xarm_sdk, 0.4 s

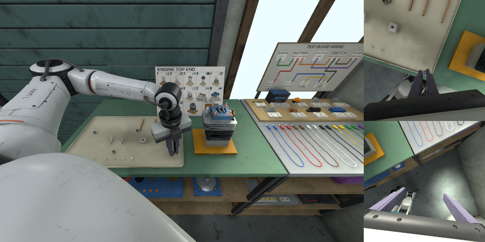R 405 -302 299, 0 0 -100, 0 -100 0, 128. L 359 237 80, 0 0 -100, 88 -47 0, 12. Base. Head 34 42. Camera 139 47 508, 62 42 -67, 56 -83 0
right.set_servo_cartesian([404.7, -302.3, 298.6, -179.9, 0.0, -0.1])
right.set_gripper_position(850)
left.set_servo_cartesian([358.7, 236.7, 80.2, 179.9, -0.2, 61.9])
left.set_gripper_position(82)
base.move(0.0, 0.0, 0.0)
head.move(34.0, 41.9)

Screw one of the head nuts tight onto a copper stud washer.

right.set_servo_cartesian([404.8, -302.3, 298.6, -179.9, 0.0, -0.1])
left.set_servo_cartesian([383.3, 222.3, 155.7, 180.1, 0.1, 68.3])
left.set_gripper_position(0)
base.move(0.1, 0.1, 0.0)
